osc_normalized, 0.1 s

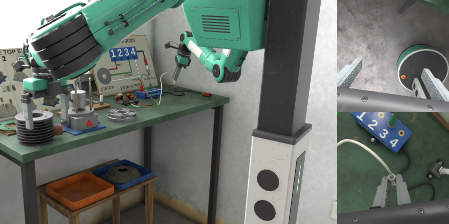R 617 -549 109, 33 2 -94, 63 -74 21, 13. L 408 422 149, 0 0 -100, 0 -100 0, 110. Base. Camera -439 1086 473, 53 -80 -27, -83 -56 3

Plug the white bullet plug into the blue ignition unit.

[0.070, 0.015, -0.002, 0.073, -0.070, -0.046, 1.00, 0.000, 0.000, 0.000, 0.000, 0.000, 0.000, -1.00, 0.000, 0.000, 0.000]
